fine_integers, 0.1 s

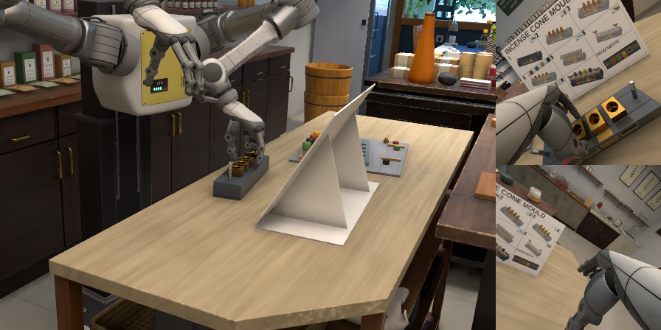R 561 -451 1144, 0 0 -100, 100 0 0, 104, tips 9 -10 133, 25 112 135, 6 113 135, -11 113 131. L 497 -107 902, 0 -1 -100, -94 -33 1, 29, tips 14 -20 134, 16 -82 136, 7 -48 76, -11 -43 69. Base. Camera 1300 -1254 1337, -54 78 -31, 81 58 4
56102,-45087,114377,-22158,-22246,23,10370,876,-1000,13306,2486,11228,13491,649,11269,13534,-1136,11310,13134,49667,-10687,90183,25579,-18083,9,2891,1353,-1980,13402,1649,-8169,13559,700,-4814,7586,-1066,-4331,6875,0,0,0

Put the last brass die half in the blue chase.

56070,-45089,114401,-22159,-22247,27,10370,877,-993,13308,2491,11221,13493,655,11266,13535,-1140,11305,13136,50245,-10166,92990,25815,-17748,-12,2870,1409,-1926,13402,1653,-8245,13546,699,-4705,7900,-1067,-4364,7082,-2,1,-4
